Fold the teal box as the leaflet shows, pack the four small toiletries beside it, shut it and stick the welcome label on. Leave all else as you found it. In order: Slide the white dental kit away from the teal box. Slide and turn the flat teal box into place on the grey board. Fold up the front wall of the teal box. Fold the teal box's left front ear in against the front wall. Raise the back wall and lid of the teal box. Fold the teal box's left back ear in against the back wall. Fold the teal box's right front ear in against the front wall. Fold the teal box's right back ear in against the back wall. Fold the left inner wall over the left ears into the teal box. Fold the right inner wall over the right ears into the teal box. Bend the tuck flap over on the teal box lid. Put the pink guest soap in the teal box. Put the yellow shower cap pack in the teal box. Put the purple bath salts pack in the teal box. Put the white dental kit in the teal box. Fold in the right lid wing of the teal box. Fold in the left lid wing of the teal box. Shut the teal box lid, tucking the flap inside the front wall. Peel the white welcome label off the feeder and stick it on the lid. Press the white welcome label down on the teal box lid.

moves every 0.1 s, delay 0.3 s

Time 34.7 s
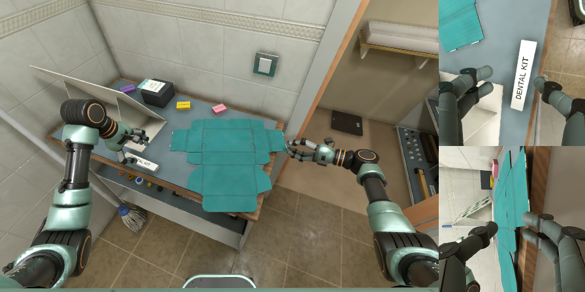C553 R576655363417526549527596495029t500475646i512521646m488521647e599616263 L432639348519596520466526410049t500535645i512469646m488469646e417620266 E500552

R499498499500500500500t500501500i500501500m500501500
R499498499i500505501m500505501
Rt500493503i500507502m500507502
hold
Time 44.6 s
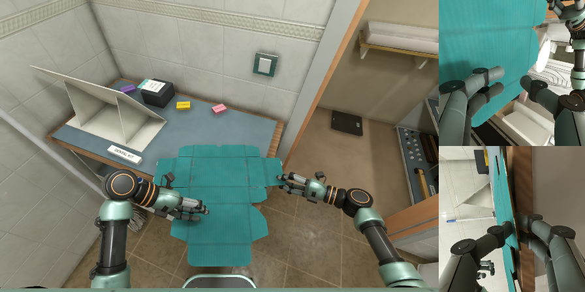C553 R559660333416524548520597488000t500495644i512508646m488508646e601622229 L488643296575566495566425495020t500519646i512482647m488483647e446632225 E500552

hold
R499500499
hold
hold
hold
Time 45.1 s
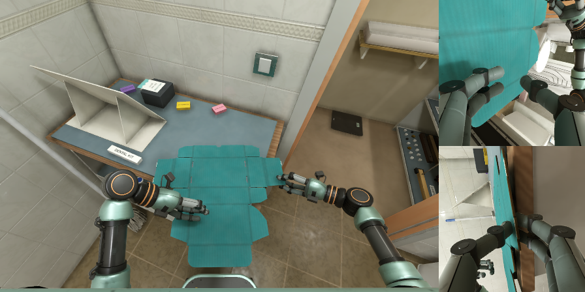C553 R559660333416524548521597488000t500494644i512508646m488508646e601622229 L488643296575566495566425495020t500519646i512482647m488483647e446632225 E500552

Rt500514493i500489495m500487494 L500500499
R501499498500500500500t500501500i500499500m500499500
R509498492500503500500t500499500i500501500m500501500 L501500498
R516496488500505499500t500498500i500503500m500503500 L501500498
R511490493503501496500t500497499i500503499m500503499 L501500498
R501483503506495493500t500490500i500508500m500508500 L500501498
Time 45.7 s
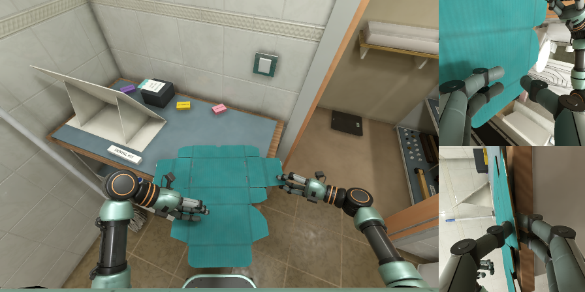C553 R559660333416524548521597488000t500494645i512509646m488509647e601622229 L489643296575566495566425495020t500519646i512482647m488483647e446632225 E500552

R491481513508490491500t500481500i500516500m500515499 L500501499
R483483518508488489500t500477501i500522501m500521500
R480485519508488489500m500516500 L500500499
R480485519508488489500t500490500 L500500498
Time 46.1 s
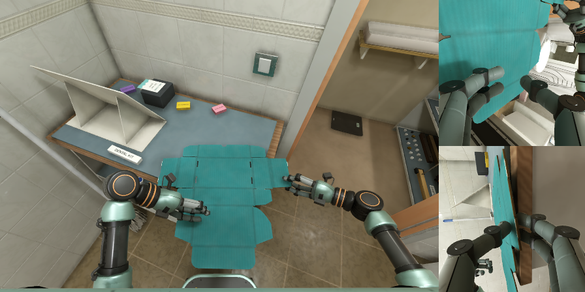C553 R563658330418526550525596490004t500491645i512512646m488512647e607618226 L489643296575566495566425495020t500519646i512482647m488483647e447631224 E500552

R481485518508488489500 L501500498
R481485518507488488500 L501500498
R481485519508488488500
R480485519508487489500 L500501499500499500500
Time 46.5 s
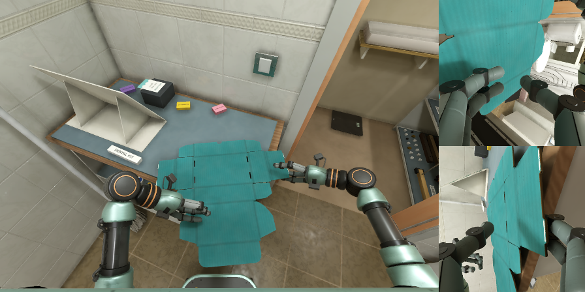C553 R556651337415534539540592507046t500469646i512532647m488531647e602621237 L489644296575566495566425495020t500519646i512482647m488483647e448631223 E500552

R480486518508487489500 L500501499
R479486519508487489500 L500500498
R478488519508487489500 L500500498
R477489519508487490500 L501500498
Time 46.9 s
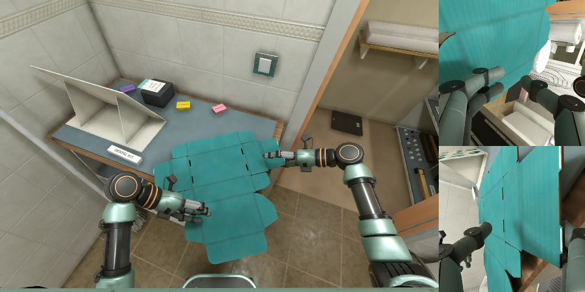C553 R547645347415546527552580528051t500466645i512535647m488533647e594623252 L490644295575566495566425496020t500519646i512482647m488483647e449631223 E500552

R476490520507487490500 L501500499
R476492520507487490500 L501500499
R476493520507486490500 L501500499
R476493519507486491500 L501500498
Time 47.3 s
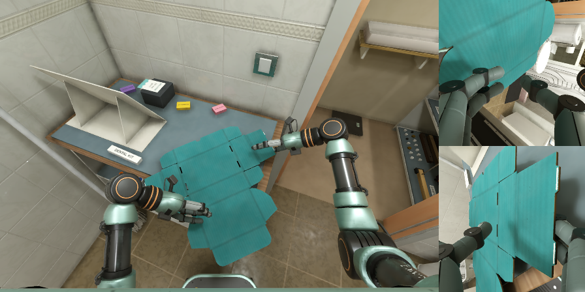C553 R538640355419556517556567548051t500466645i512535647m488533647e582621267 L491645295575566495566425496020t500519646i512482647m488483647e450631222 E500552

R475492519508486491500 L501500498
R476493519508486490500
R476493519508486490500 L500500498
R477493518507487491500 L501501498
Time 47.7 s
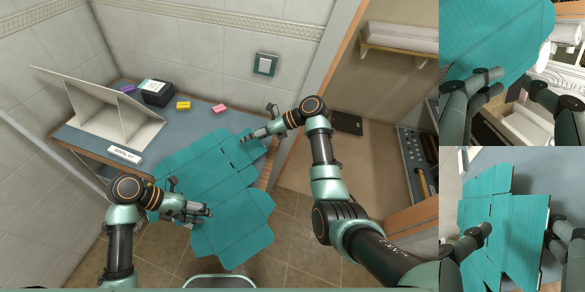C553 R529638363424565508554555564051t500466645i512535647m488533647e569615282 L491645295575566495566425496020t500519646i512482647m488483647e451631222 E500552

R485495511504492494500i500499500 L501500499
Ri500498500
hold
hold
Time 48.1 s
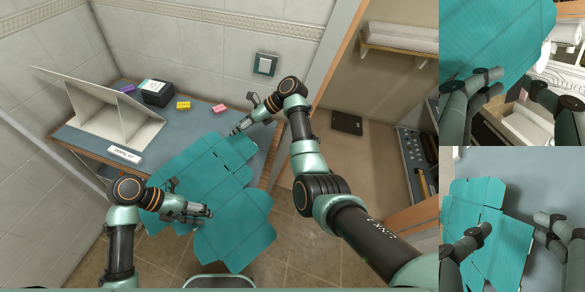C553 R519636371433574500545540580051t500466645i512535647m488533647e558603294 L491645294575566495566425496020t500519646i512482647m488483647e452631221 E500552

hold
hold
R501502503496505503500t500508500i500492500m500495500 L497498510500493500500
R503505506492510506500t500510500i500490500 L495496520500486500500
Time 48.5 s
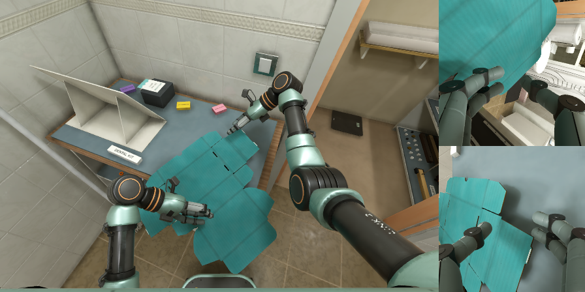C553 R517635373436577499543537583050t500466645i512533647m488533647e557602295 L492646294575566495566425496020t500519646i512482647m488483647e452631221 E500552

R504506507491513507500t500505500i500495500m500495500 L494495525500483499500
R504507505490513508500t500505500i500495500m500495500 L495495525501483499500
R503506502490512508500t500502500m500495500 L494496524501483500500
R502505501491512507500t500501500i500499500m500499500 L495495523500483500500
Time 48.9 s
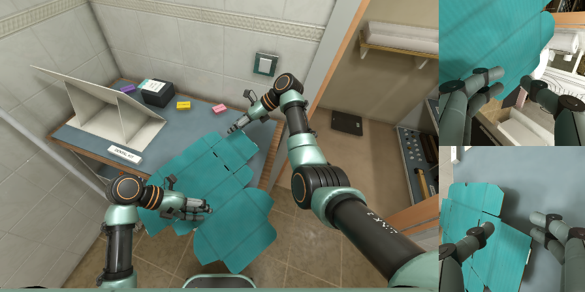C553 R517636375433574499547543577041t500471646i512528647m488530647e559601296 L491645299575566503566425503020t500519646i512482647m488483647e450631222 E500552

R501505501491513507500t500506499i500495499m500496499 L495495524500483499500
R501505501490513507500t500501500i500499500m500498500 L495495525501483499500
R502505501490512507500t500504499i500497499m500497499 L494497525501483500500
R502506501490512507500t500498500i500501500m500499500 L494500527500484500500
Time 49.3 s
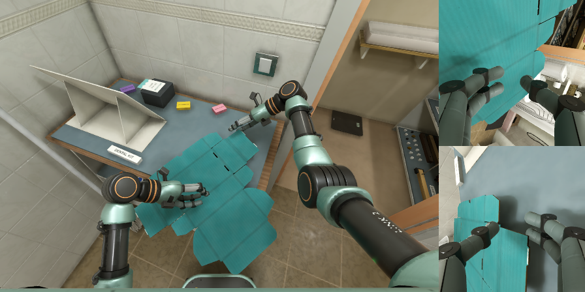C553 R518639377425566502554559560032t500475645i512524647m488525647e562601296 L488643310573565522563424519020t500519646i512482647m488483647e448631222 E500552

R502506501491512507500 L492511528500490501500
R502506501491512507500 L490521528500495501500
R501506501491512507500 L493521517
R501506500490512507500 L497517505
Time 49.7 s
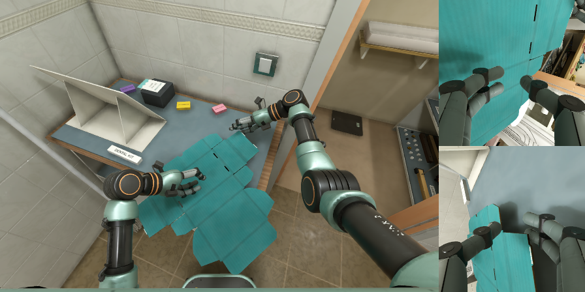C553 R519642378419559507556573540027t500478645i512522646m488523646e564603294 L486642322566565539556424533020t500519646i512482647m488483647e451631225 E500552

R503505499491512507500 L500514499500500501500
R503505498492511507500 L500514498
R502504493497507504500 L500514498
R501503488502502501500 L500516498m500499500
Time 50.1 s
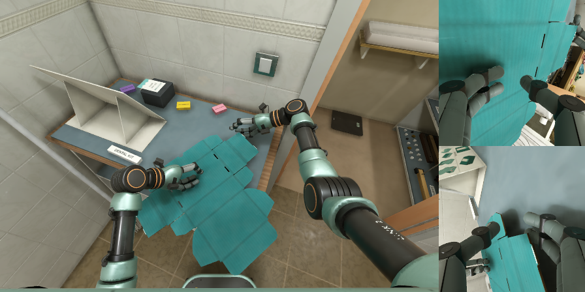C553 R520645379415551514553583518029t500476645i512523646m488523646e566607291 L483651330564565541555424536020t500519646i512482647m488483647e448632229 E500552

R500502485505499499500m500499500 L501514499i500495502m500495501
R500503485505498499500m500498500 Li500491503
R501503486505498499500 L503511500i500488504m500488504
R501502487504499499500m500497500 Li500486504m500486504
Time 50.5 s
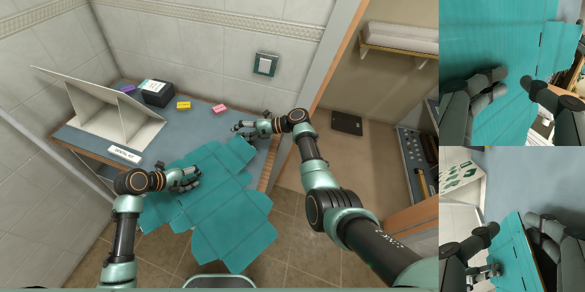C553 R521647377414547521550586508030t500476645i512523646m488524647e567612286 L482655331563566542556425535013t500519646i512489645m488489645e447632229 E500552

R500501491503499500500 Li500484504m500484505
Li500483504m500483505
Rm500497499 Li500482504m500482505
Li500481504m500481504
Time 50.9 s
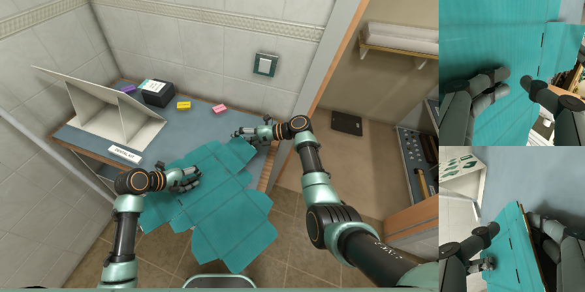C553 R521648371415547523551585516030t500476645i512523646m488524647e568618279 L482655331562567541556425536012t500519646i512490645m488491644e447632230 E500552

Rm500497499 Li500480504m500480504
Rm500497499 Li500480504m500480504
R501501501t500504500i500496500m500499499 Li500480503m500479503
R502503502 Li500479503m500479503
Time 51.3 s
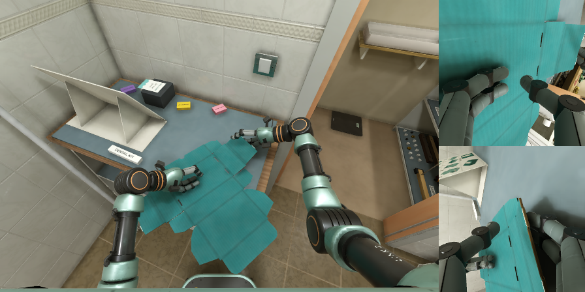C553 R521648370414546523551585517030t500476645i512523646m488524647e568619278 L482655332562567541556425536014t500519646i512488645m488488646e447632230 E500552

R503505502i500496500m500499500 Lm500479503
R504506502t500504500i500501500m500501500 Li500479503m500479503
R503506502t500504500i500501500m500501500 Lm500479503
R502504502 Lm500479503
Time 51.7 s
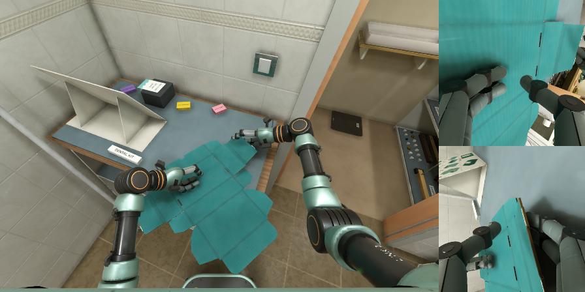C553 R521649370414546523550585517026t500479645i512521647m488523646e568618278 L482655332562567542556425536017t500519646i512485646m488485646e448632230 E500552

Rt500504500 L500515498i500479503m500478503
Rt500504501
hold
Rt500504500 Li500479502m500478503
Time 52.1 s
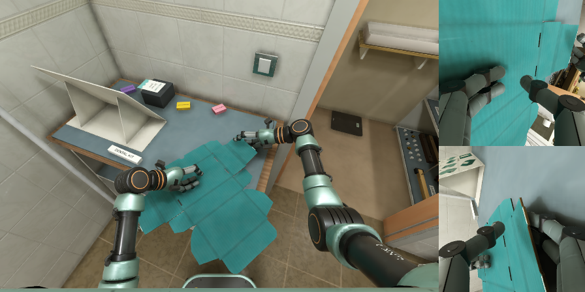C553 R522651371414546523550585517023t500483645i512522647m488524646e569618279 L482654332562567542556425536018t500519646i512484646m488484646e448632230 E500552

Rt500505500
Rt500506500 Li500478502m500477503
Rt500505500
Rt500501499i500498499
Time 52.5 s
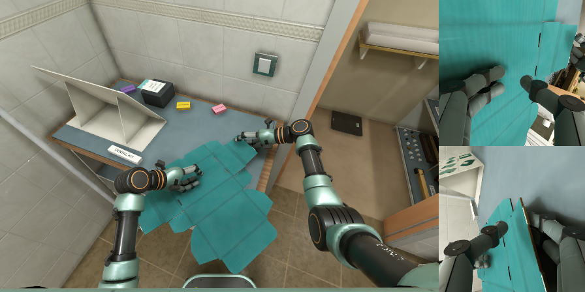C553 R522651371414546523550585517019t500487646i512522647m488524646e569618279 L482654332562567542556425536019t500519646i512483647m488484646e448632230 E500552

Rt500506496i500493498m500494499
R498501502t500516491i500485495m500486496
Rt500524484i500477491m500478492 Li500478503
R499500502t500521485i500480491m500481492 Lm500477504
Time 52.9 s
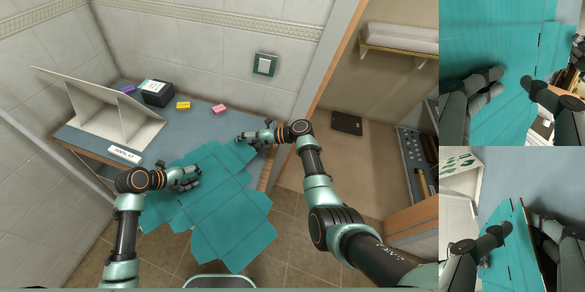C553 R522651371414546523550585517014t500493646i512522647m488524646e568618279 L482654332562566542556425536019t500519646i512483646m488483646e448632230 E500552

Rt500519488i500480492m500482493
Rm500483493
L499513498
Ri500480491 L499498497
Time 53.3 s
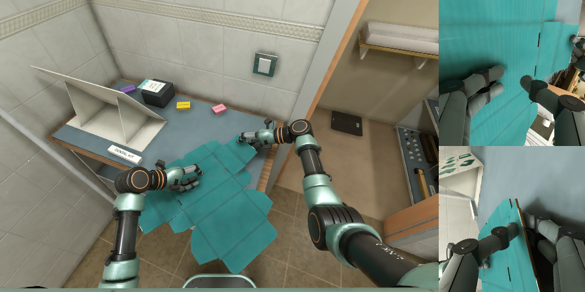C553 R522651371414546522550585517000t500501640i512515645m488516644e568618279 L483654332562566542556425536020t500519646i512482647m488483647e448632230 E500552

R501500501500501500500t500519487 L500484497500501499500m500479502
R510499497500505500500 L502483497501505498500i500486502m500484501
R519498490500509500500 L504489496501508498500i500498501m500497500
R523499486500511501500i500478490m500482493 L506495495500509499500i500514498m500514498
R524500486500512502500 L506496495500510500500i500518497m500518497
